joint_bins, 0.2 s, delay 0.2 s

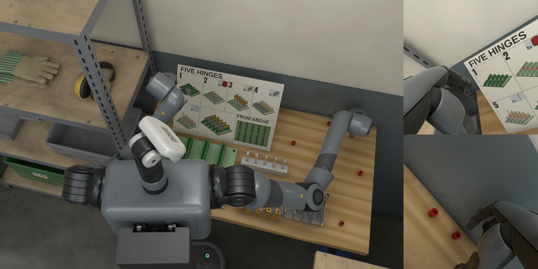R joints 1 51 19 70 48 -51 -21, 481 -721 72, 1 -22 -98, 99 -17 4, 41, tips 17 7 123, 27 85 125, 6 44 75, -13 40 67. L joints 33 -3 -35 115 -10 -115 40, 507 -7 284, 0 0 -100, -100 0 0, 96, tips 17 13 122, 29 -106 123, 6 -107 125, -18 -107 121. Torso joints 783. Base. Camera -395 -152 1537, 50 2 -86, -1 -100 -3

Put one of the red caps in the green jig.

131 128 127 124 129 129 126 107 128 128 128 128 128 128 128 128 128 128 128 128 128 128 128 127 128 128 128 255 128 128 128 128 128 128 128 128 128 128 128 128 128 128 128 128
